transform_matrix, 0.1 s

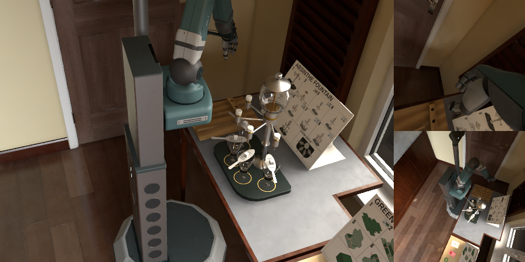R 355 348 303, 0 0 -100, 67 74 0, 37, tips 15 21 124, 21 73 125, 4 73 126. Base. Camera -295 -1271 1415, 23 70 -67, 96 -28 4
matrix: -0.741 0.672 -0.003 0.355 0.672 0.741 0.004 0.348 0.004 0.001 -1.000 0.303; gripper: 0.037; thumb: 0.015 0.021 0.124; index: 0.021 0.073 0.125; middle: 0.004 0.073 0.126
base: 0.000 0.000 0.000

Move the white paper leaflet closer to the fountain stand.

matrix: -0.741 0.672 0.002 0.353 0.672 0.741 0.003 0.348 0.001 0.003 -1.000 0.304; index: 0.020 0.074 0.125
base: -0.037 0.000 0.000
